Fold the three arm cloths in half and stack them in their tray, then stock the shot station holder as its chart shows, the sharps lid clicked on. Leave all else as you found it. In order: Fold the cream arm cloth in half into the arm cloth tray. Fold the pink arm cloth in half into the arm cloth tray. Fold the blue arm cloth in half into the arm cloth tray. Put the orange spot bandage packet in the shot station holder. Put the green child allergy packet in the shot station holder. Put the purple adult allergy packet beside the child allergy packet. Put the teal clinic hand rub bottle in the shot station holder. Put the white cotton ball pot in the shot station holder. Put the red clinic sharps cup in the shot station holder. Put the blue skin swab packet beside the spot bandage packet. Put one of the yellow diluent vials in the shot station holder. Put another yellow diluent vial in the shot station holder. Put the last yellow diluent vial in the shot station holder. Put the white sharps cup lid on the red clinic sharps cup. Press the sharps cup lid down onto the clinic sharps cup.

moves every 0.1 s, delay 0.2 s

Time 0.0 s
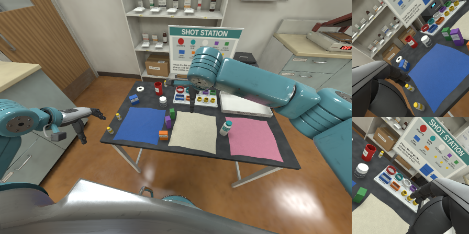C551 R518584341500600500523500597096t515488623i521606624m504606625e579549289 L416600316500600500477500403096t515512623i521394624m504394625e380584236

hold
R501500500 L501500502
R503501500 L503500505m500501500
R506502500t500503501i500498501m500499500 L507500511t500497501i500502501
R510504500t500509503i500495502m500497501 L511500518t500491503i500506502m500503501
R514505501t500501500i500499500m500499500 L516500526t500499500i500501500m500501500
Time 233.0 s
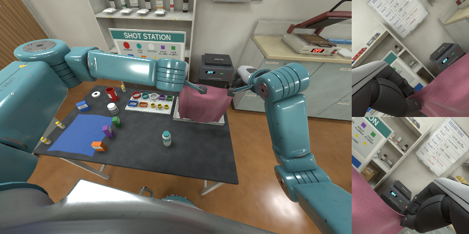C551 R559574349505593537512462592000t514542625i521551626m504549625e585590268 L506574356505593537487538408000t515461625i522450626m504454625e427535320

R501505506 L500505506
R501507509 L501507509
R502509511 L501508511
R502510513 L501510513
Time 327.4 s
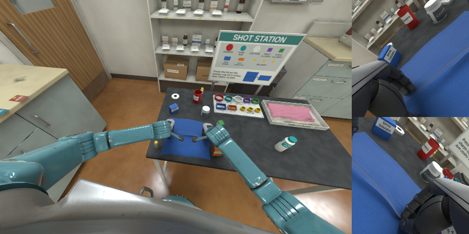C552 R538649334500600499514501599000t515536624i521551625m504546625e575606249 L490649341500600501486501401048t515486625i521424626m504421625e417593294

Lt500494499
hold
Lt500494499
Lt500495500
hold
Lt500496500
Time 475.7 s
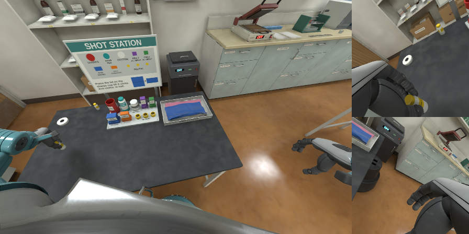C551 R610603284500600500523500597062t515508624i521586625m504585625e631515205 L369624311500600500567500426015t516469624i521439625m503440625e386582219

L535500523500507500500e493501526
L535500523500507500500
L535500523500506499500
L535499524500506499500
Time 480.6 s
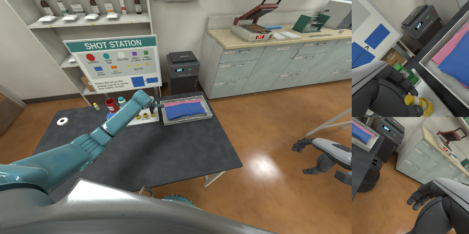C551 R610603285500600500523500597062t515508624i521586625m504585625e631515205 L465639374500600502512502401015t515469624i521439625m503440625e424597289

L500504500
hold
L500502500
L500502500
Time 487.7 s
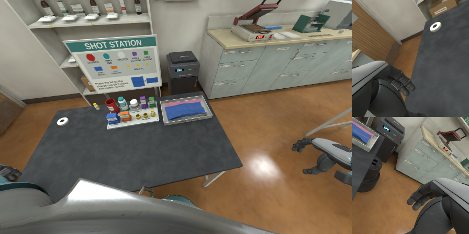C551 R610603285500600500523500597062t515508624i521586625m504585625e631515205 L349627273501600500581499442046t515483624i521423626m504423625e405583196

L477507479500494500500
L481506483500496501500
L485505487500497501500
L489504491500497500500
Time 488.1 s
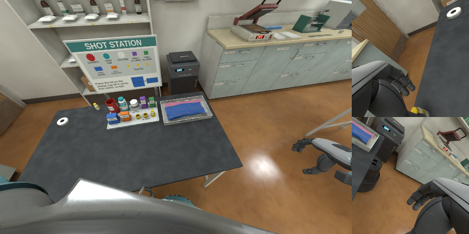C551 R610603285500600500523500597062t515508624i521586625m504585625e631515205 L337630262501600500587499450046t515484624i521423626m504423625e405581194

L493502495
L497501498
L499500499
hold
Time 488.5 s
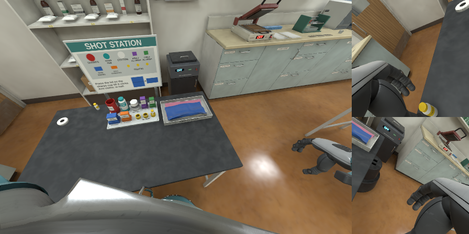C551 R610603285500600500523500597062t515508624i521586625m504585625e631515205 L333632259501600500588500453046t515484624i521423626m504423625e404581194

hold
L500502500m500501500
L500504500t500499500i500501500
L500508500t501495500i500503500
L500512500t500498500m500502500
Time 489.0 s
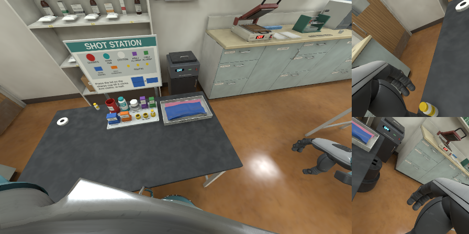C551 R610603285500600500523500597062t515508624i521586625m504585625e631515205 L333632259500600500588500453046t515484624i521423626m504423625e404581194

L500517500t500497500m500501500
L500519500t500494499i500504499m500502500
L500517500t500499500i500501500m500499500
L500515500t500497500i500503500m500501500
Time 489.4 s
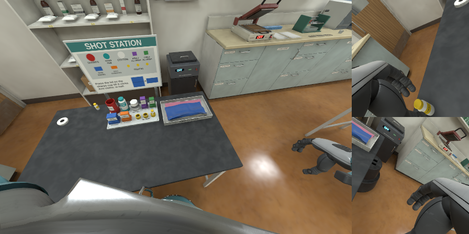C551 R610603285500600500523500597062t515508624i521586625m504585625e631515205 L333637259500600500588500453041t515481624i521425626m504425625e405583196

L500510500t500502500i500499500m500502500
L500506500
L500503500t500502500i500499500
hold
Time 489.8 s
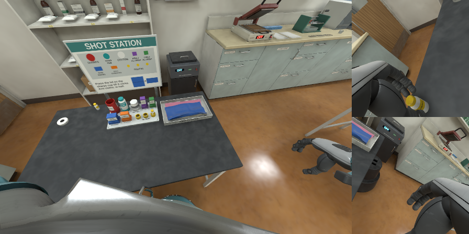C551 R610603285500600500523500597062t515508624i521586625m504585625e631515205 L333643259500600500588500453036t515478624i521428625m504426625e406585197

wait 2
Lt500496500i500504500m500504500
hold
Lt500496500i500505500m500504500
Lt500496500i500505500m500504500
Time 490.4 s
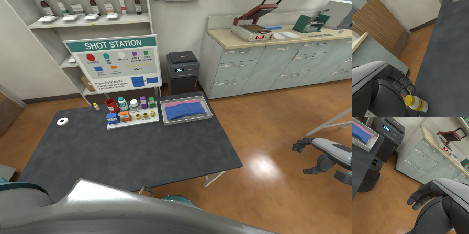C551 R610603285500600500523500597062t515508624i521586625m504585625e631515205 L333644259500600500588500453036t515479624i521428625m504428625e406586197

Li500505500m500504500
Lt500497500i500505500m500504500
Lt500496500i500505500m500504500
Li500505500m500504500
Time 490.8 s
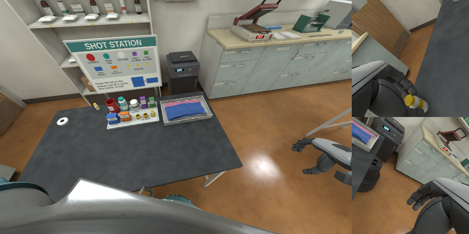C551 R610603285500600500523500597062t515508624i521586625m504585625e631515205 L333644259500600500588500453024t515474624i521434625m504433625e406586197

Lt500496500i500505500m500504500
Lt500501500i499500500m500504500
Lm500504500
Lt500496499i500504499m500499500
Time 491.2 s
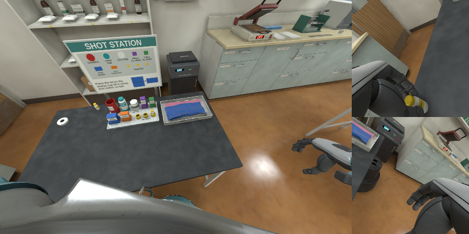C551 R610603285500600500523500597062t515508624i521586625m504585625e631515205 L333644259500600500588500453018t515471624i521439626m504438625e406586197

Lt501490498i500507498m500500499
Lt500492499i500505499
hold
Lt501494499
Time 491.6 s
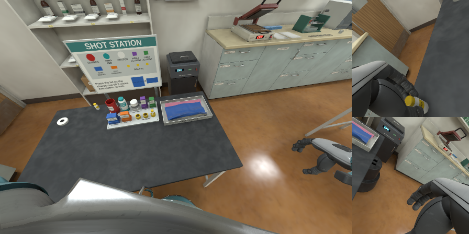C551 R610603285500600500523500597062t515508624i521586625m504585625e631515205 L333644259500600500588500453016t515471624i521440626m504439625e406586197

hold
Li500505498
hold
hold
L500498500t501493498
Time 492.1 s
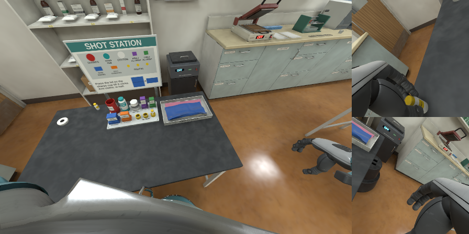C551 R610603285500600500523500597062t515508624i521586625m504585625e631515205 L333644259500600500588500453016t515470625i521440626m504439625e406586197

L500495500i499505499
L500491500
L500487500i499506498
L500481500m500502499
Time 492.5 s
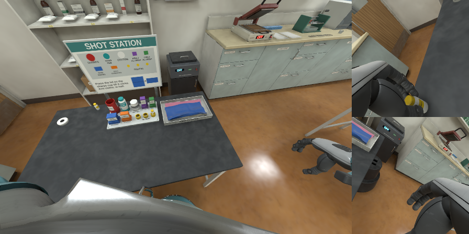C551 R610603285500600500523500597062t515508624i521586625m504585625e631515205 L333642259500600500588500453016t515470624i521439626m504439625e406585197

L500477500
L501475501
L503474504500501500500t502492498e498496498
L508476508500502500500e501502501
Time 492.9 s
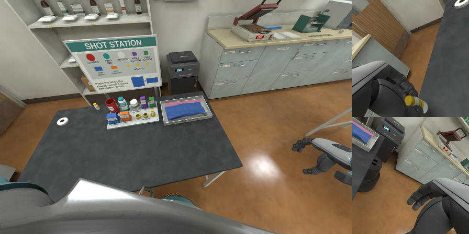C551 R610603285500600500523500597062t515508624i521586625m504585625e631515205 L333634259500600500588500453016t515470624i521440625m504439625e405582195

L514480513500503500500i500506498e502504502
L521487519500504500500t501492498m500502500
L526494524500506500500
L528499527500506500500
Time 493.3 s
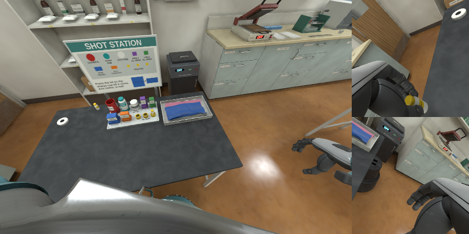C551 R610603285500600500523500597062t515508624i521586625m504585625e631515205 L336626262500600500587500451015t515470624i521440625m504439625e405582195

L529500528500506500500
L530500528500507500500
L530500528500507499500
L530500528500507499500
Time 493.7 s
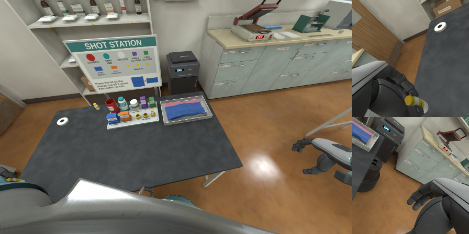C551 R610603285500600500523500597062t515508624i521586625m504585625e631515205 L347624273500600500583500444015t515470624i521440625m504439625e405585197

L530500528500507500500
L529500527500507500500
L529500528500506500500
L530500528500507500500
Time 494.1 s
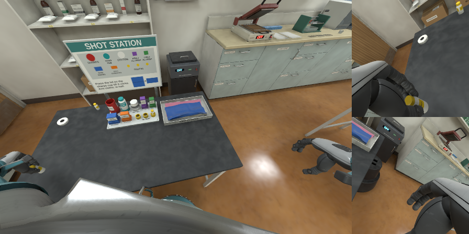C551 R610603285500600500523500597062t515508624i521586625m504585625e631515205 L362624286500600500576500435015t515470624i521440625m504439625e405588201

L530500528500507500500
L529500528500507500500
L530500528501506499500
L530500528500506499500
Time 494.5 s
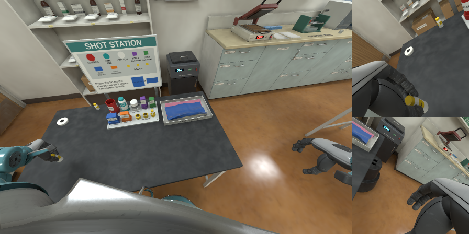C551 R610603285500600500523500597062t515508624i521586625m504585625e631515205 L374624297499600499569500428015t515470624i521440625m504439625e403592208

L530500528500507500500
L529500528500507500500
L530500527500507500500e493506527
L530500528500507500500e494505529
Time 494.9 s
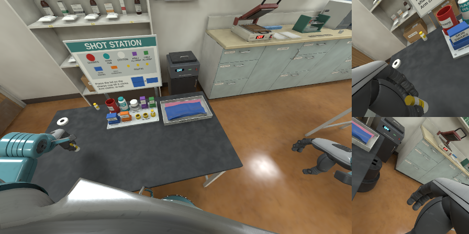C551 R610603285500600500523500597062t515508624i521586625m504585625e631515205 L387624309499600500562500421015t515470624i521440625m504439625e400596218

L530500528501507500500e497506530
L529500528501506499500
L529500527500506499500
L529499528500507500500
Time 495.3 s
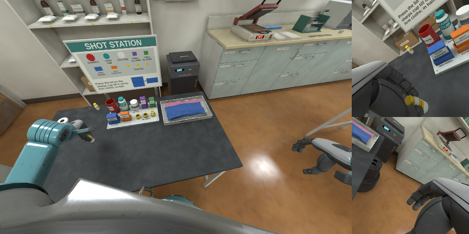C551 R610603285500600500523500597062t515508624i521586625m504585625e631515205 L399624321499600500554501416015t515470624i521440625m504439625e398599230

L530500528500507500500
L530500528500507500500
L530500528500506500500
L530500528500506500500
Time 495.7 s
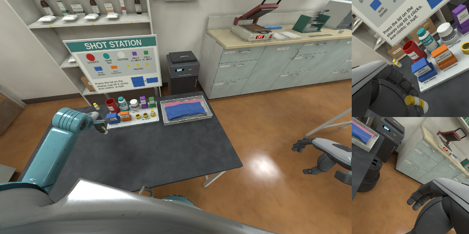C551 R610603284500600500523500597062t515508624i521586625m504585625e631515205 L412624332499600500546500411015t515470624i521440625m504439625e399601244

L530500527501507499500
L530499527501507499500
L530499528500507500500
L530500528500507500500
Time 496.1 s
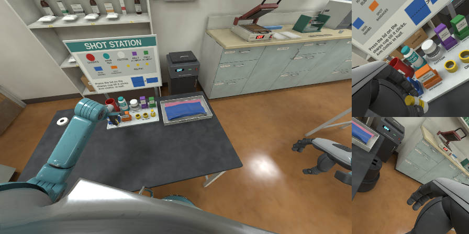C551 R610603284500600500523500597062t515508624i521586625m504585625e631515205 L422624343499600500539500408015t515470624i521440625m504439625e404603258

L530500528501507500500
L529500527501507500500
L529500527500506500500
L529500527500506500500
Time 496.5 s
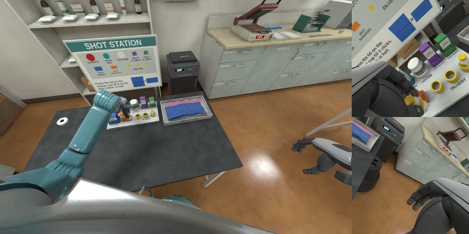C551 R610603284500600500523500597062t515508624i521586625m504585625e631515205 L437624356499600500528501404015t515470624i521440625m504439625e411603270

L528501526500506500500
L523505521501505499500
L518510516501504499500
L512513511501503500500
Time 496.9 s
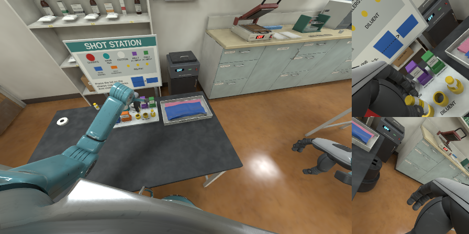C551 R610603284500600500523500597062t515508624i521586625m504585625e631515205 L448625367498600500519500402015t515470624i521440625m504439625e420601281

L508514508500502500500
L504514504
L502513501
L500511500
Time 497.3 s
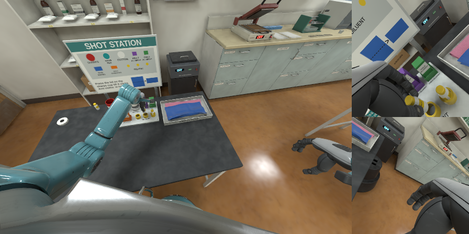C551 R610603284500600500523500597062t515508624i521586625m504585625e631515205 L453630371499600500516500401015t515470624i521440625m504439625e424601284

L499507500
L500503500
hold
hold
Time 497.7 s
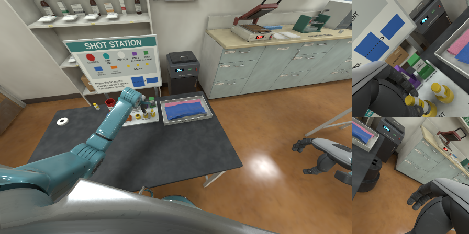C551 R610603284500600500523500597062t515508624i521586625m504585625e631515205 L453634371499600500516500401015t515470624i521440625m504439625e425601283

hold
L500501500
L499502501499500501500
L499503501498500501500
L500502501
L500502500
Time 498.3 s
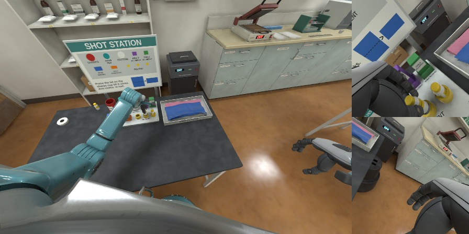C551 R610603284500600500523500597062t515508624i521586625m504585625e631515205 L453634371498600500516500401015t515470624i521440625m504439625e425601283

L500502500
L500503500
L500502500
L500502500
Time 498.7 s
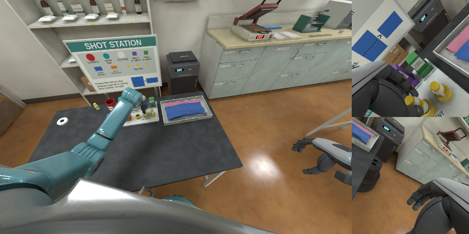C551 R610603284500600500523500597062t515508624i521586625m504585625e631515205 L453635371498600499516499401015t515470624i521440625m504439625e426601284

L500502500
L500503500
L500503500
L500503500
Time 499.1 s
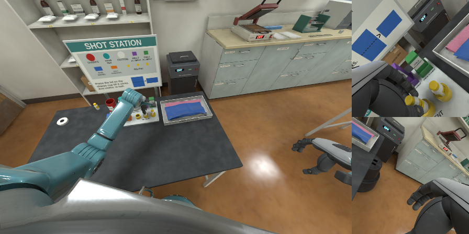C551 R610603284500600500523500597062t515508624i521586625m504585625e631515205 L453636372498600499516499401015t515470624i521440625m504439625e426601284

L500504500
L500505500
L500505500
L500504500
